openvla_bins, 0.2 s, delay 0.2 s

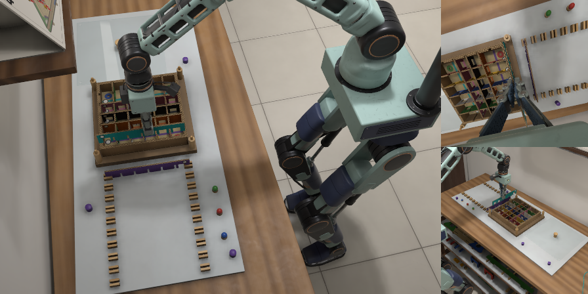R -194 -52 1345, -1 56 83, 18 82 -55, 3. Base. Camera 1231, 0 -55 -83

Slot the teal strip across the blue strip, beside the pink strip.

121 93 151 128 128 128 0 128 128 128
